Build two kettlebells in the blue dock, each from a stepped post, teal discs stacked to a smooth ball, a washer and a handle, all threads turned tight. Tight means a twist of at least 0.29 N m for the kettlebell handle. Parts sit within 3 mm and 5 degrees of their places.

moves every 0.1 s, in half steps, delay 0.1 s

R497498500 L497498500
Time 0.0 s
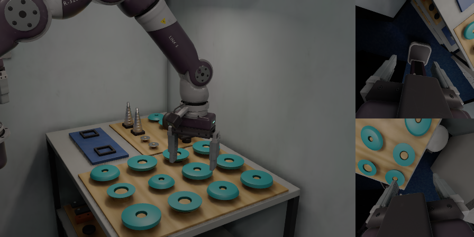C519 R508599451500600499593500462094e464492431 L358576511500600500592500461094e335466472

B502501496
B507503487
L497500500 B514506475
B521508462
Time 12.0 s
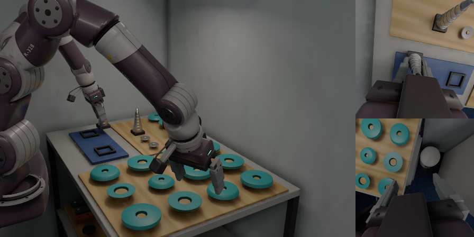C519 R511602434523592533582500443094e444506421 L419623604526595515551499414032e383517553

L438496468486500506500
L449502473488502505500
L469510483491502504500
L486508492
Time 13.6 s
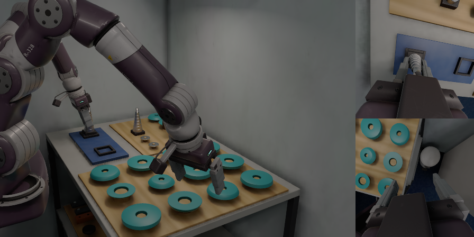C519 R511602434523592533582500443094e444506421 L407627598525596511550497413032e378517552

L497500495507500498500
L493510494509500498518
L493508494506500500500
hold
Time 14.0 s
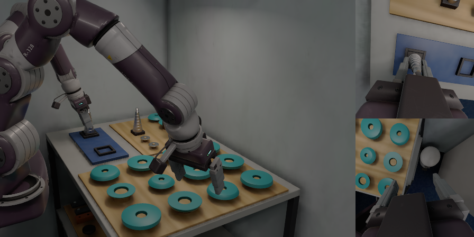C519 R511602434523592533582500443094e444506421 L407629598526595515550500413046e378517552

hold
L499496498
L499478498
L502454501
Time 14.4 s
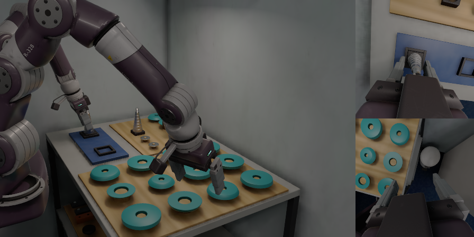C519 R511602434523592533582500443094e444506421 L407628597526595516550501413050e377516550

L513428504501498498500
L527412508501498496500
L550414514501498496500
L569426521502496494510
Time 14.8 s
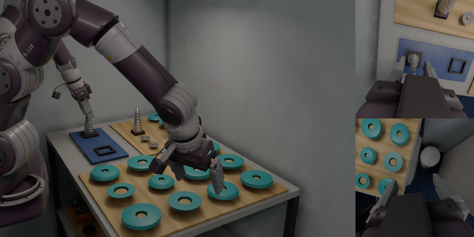C519 R511602434523592533582500443094e444506421 L411612599527595517551501414050e377509543

L584444527504494493500
L591458530504494493510
L597472531504494493500
L601484532505494491510
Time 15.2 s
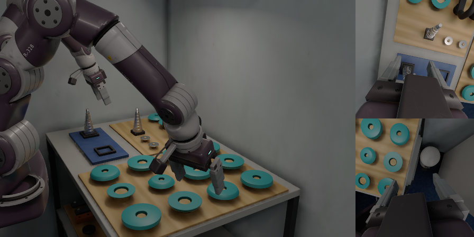C519 R511602434523592533582500443094e444506421 L427602604529593520554501416071e381509543

L601494532505494491500
L601502532505494491513
L601508532507496490500
L601516532507496490500
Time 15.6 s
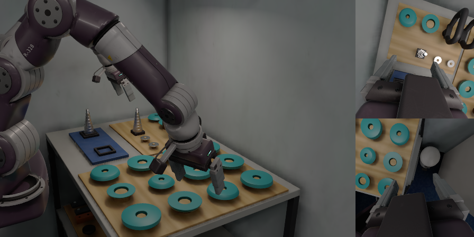C519 R511602434523592533582500443094e444506421 L449601611533591524558501419094e392516548

L597524531505494491500
L595532531505494491500
L593540530507494490500
L590550527507494491500
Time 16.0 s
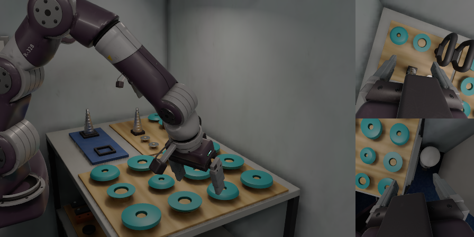C519 R511602434523592533582500443094e444506421 L473607619537588530562500422094e408533556

L578562524507496491500
L565570520504496493500
L542564514504498495500
L521552508
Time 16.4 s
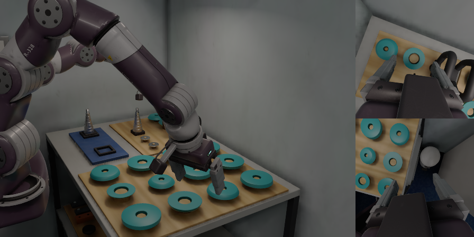C519 R511602434523592533582500443094e444506421 L489620624539586533565500424094e417554559

L506530502
hold
L498500499501500498500
hold
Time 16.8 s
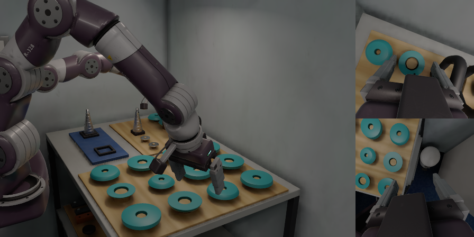C519 R511602434523592533582500443094e444506421 L490626624540585534565500424094e418557560

hold
L496498499
hold
hold
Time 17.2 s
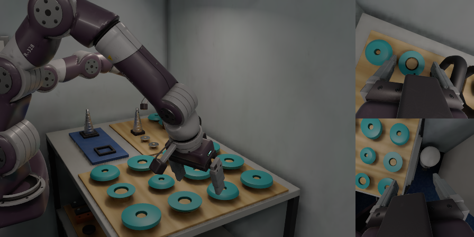C519 R511602434523592533582500443094e444506421 L490626624540585534565500424094e418557560

L497516503
L497536510
L496542507
L497534503
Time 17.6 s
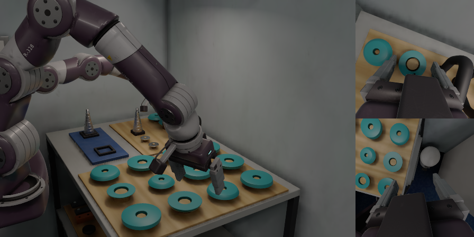C519 R511602433523592533582500443094e444506421 L490630625540585534565500424094e418561560

L498518499
hold
L499498498
L499498498500500500476
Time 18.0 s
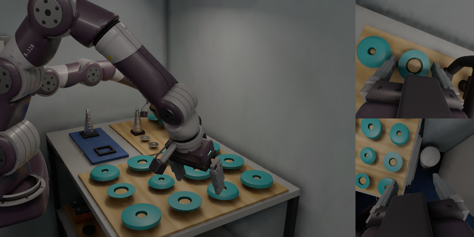C519 R511602434523592533582500443094e444506421 L490635626540585534565500424094e419564561

hold
hold
hold
L496494499
L496480499
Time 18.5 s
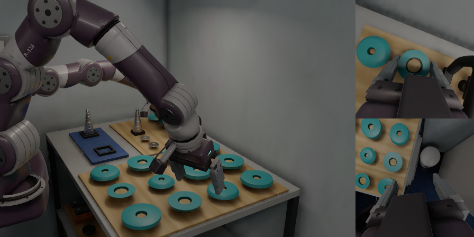C519 R511602434523592533582500443094e444506421 L490635626540585534565500424082e419564561

L494458498
L483428493501502498500
L464408486501506498500
L445402481500510500500
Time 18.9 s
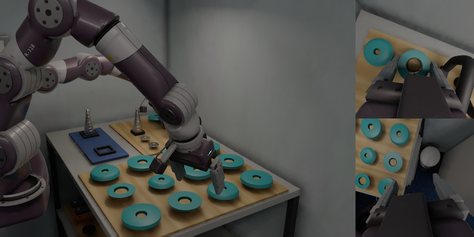C519 R511602434523592533582500443094e444506421 L488624625541584534564500423082e415550559

L430412476499512502500
L416424473499514502500
L409434468499516502500
L403446467498518501500
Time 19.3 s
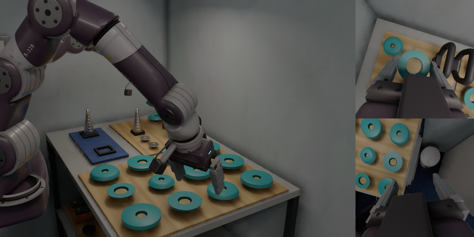C519 R511602434523592533582500443094e444506421 L472607620544584530556500417082e402528554

L399454466498518501500
L396462465499520502500
L394470462499520502500
L394480462499520502500
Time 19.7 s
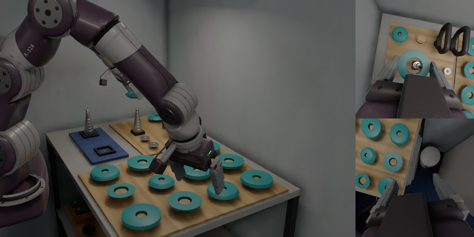C519 R511602434523592533582500443094e444506421 L454599614547585525546500411082e391517550

Re502502501 L392490462498520501500e442462478
L392500462498520499500
L392510464500520500500
L396524465499518502500
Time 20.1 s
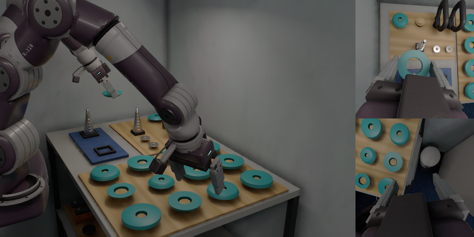C519 R511602434523592533582500443094e444506421 L431597606551584517532500405082e377509544

L407532468499518502500
L430530474499514502500
L453524483499508502500
L476514489
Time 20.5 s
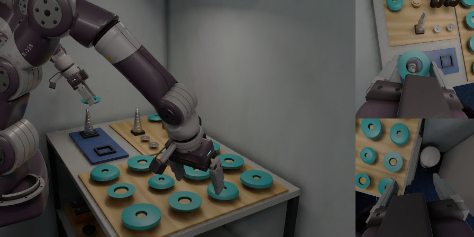C519 R511602434523592533582500443094e444506421 L411603599552585511519500402082e368509543

L493502496500502500500
hold
L498496499
hold
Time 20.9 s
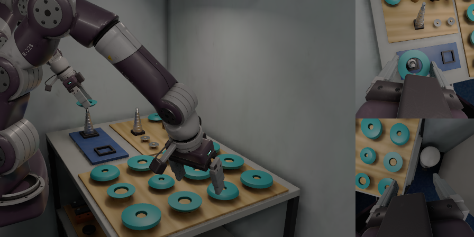C519 R511602434523592533582500443094e444506421 L409605598552585510518500402082e368509543

hold
L499514498
L499532498
L498552499
L497568497
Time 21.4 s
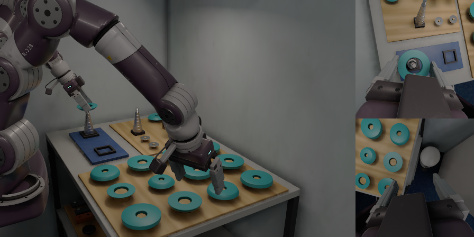C519 R511602434523592533582500443094e444506421 L409610598552585510518500402082e369511545

L497576497
L497576497
L497566497
L496552499
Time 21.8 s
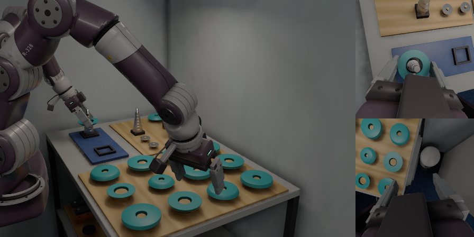C519 R511602434523592533582500443094e444506421 L409627598552585509518500402082e370520553

Re500502500 L497536497e504524524
L497524497
L496510499
hold
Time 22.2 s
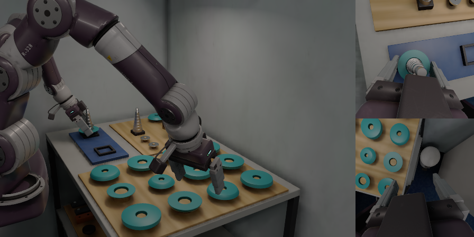C519 R511602434523592533582500443094e444506421 L409634598553584510518500402082e371526558

L499502498
hold
L498498499500500500500
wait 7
L498498499500500500512
hold
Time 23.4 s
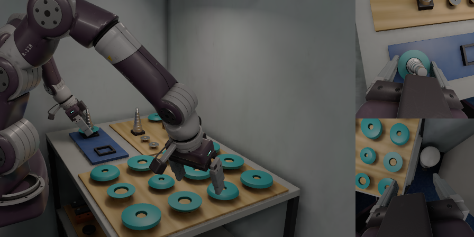C519 R511602434523592533582500443094e444506421 L409634598553584510518500402082e371526558

hold
hold
hold
R498488499 L499486498
R498472499 L501466496
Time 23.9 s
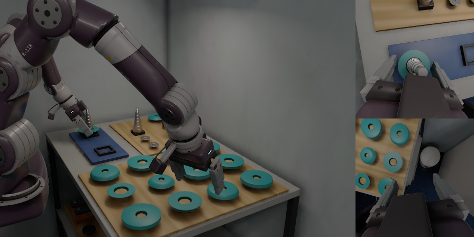C519 R511602434523592533582500443094e444506421 L409634598553584510518500402094e371526558

R498468514502500499500 L511440491499502502500
R499478535504498499489 L526420480499506502496
R499492562508498500500 L548420470501512502500
R501506585511498499483 L568436457499518504500
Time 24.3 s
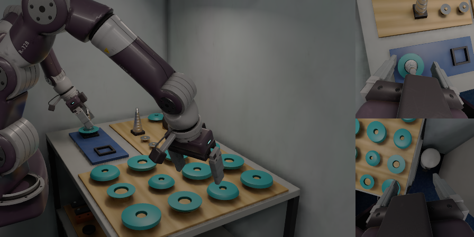C519 R511597438523591534582500443083e442505422 L412622596552585509516500401089e372517551

R501516602513498497500 L580456450499522504500
R501522608515498498482 L583472448499522502494
R501524608515498498500 L583484446499522502500
R499524608515498498483 L581492446499524502500
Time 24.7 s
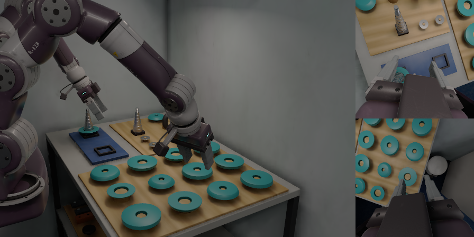C519 R512600458524588542583504444048e444507429 L428612586550587502502501400084e378511543

R500526606515498498500 L581498446501522502500
R500528606514498496470 L581502448501522504495
R500530606514498496500 L581506448499522504500
R500530606515498498500 L579512447499522502500
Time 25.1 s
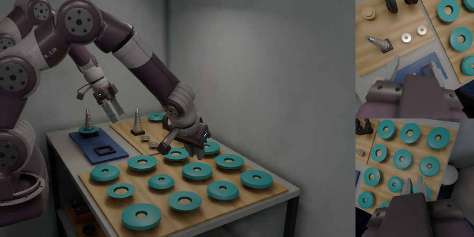C519 R512607485524582551584509446000e451514440 L448612574546589494484502401079e390513540

R500530604515500498500 L579514447499522502500
R500530604515500498500 L579518447499520502500
R498532603515498498500 L581520448499520502500
R500532604514498496500 L579524447501522502500
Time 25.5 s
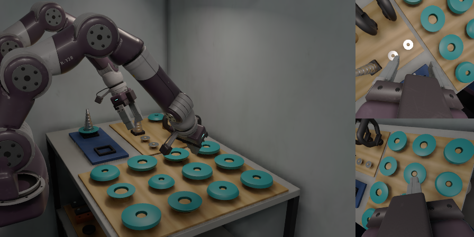C519 R513615508524577559584513448000e455523451 L465616563542590487469501405079e402518538

R500534604514498496500 L579528447501522502500
R498534603513498497500 L579534447499520502500
R499528587513498497500 L567536454500518500500
R499520562511500497500 L547534465500514500500
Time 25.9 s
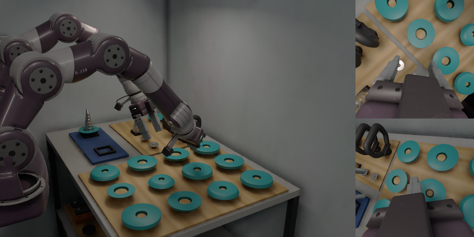C519 R513621527525572565585516450000e457533460 L480622553537591482457500410079e412525537

R499508533 L527522478
R499500512502500499500 L509508490
hold
hold
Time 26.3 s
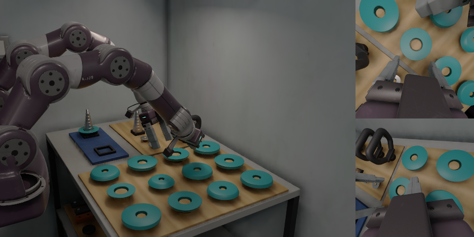C519 R513624537525569568586517451000e458539464 L487627549535591480451500413079e418531536

L500500500500502500500
hold
L498498499500500500500
hold
